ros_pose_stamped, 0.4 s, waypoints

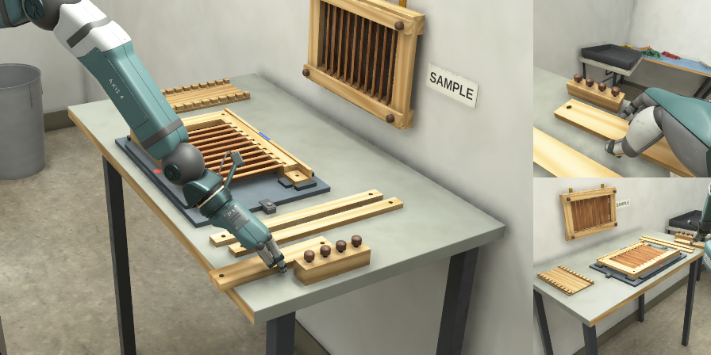R -91 -729 5, 34 -38 -86, -75 -67 0, 28, tips 15 16 125, 15 76 126, 6 43 74. Base. Camera -1223 -921 763, 87 16 -46, 19 -98 1
pose: {position: {x: -0.0907, y: -0.7286, z: 0.0047}, orientation: {x: 0.881, y: -0.393, z: 0.240, w: 0.110}}
gripper: {position: 0.0284}
thumb: {thumb_x: 0.0149, thumb_y: 0.0161, thumb_z: 0.1246}
index: {index_x: 0.0151, index_y: 0.0755, index_z: 0.1257}
middle: {middle_x: 0.0063, middle_y: 0.0434, middle_z: 0.0743}
base: {forward: 0.0000, left: 0.0000, turn_left: 0.000}

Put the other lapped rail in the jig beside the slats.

pose: {position: {x: -0.0907, y: -0.7283, z: 0.0047}, orientation: {x: 0.881, y: -0.394, z: 0.239, w: 0.110}}
gripper: {position: 0.0106}
thumb: {thumb_x: 0.0159, thumb_y: 0.0276, thumb_z: 0.1226}
index: {index_x: 0.0161, index_y: 0.0618, index_z: 0.1232}
middle: {middle_x: 0.0064, middle_y: 0.0435, middle_z: 0.0685}
